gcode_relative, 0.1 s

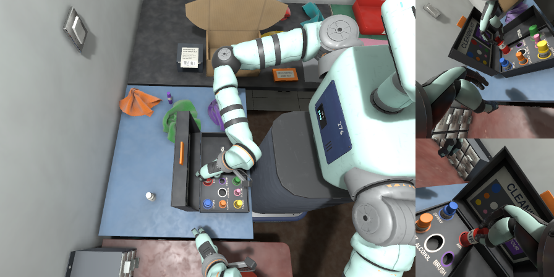R 411 87 104, 3 -1 -100, 99 17 3, 12, tips 13 27 104, 17 51 105, 3 53 105. L 422 289 131, 1 0 -100, -57 82 -1, 40, tips 13 -13 105, 18 -66 106, 3 -66 105. Base. Camera 429 262 870, -2 -39 -92, -100 1 2

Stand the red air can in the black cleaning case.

T1 G91 G1 X0.2 Y0.2 Z-2.0 A0.0 B0.0 C0.0 S0.4
T2 G91 G1 X0.0 Y0.0 Z0.0 A0.0 B0.0 C0.0 S40.8
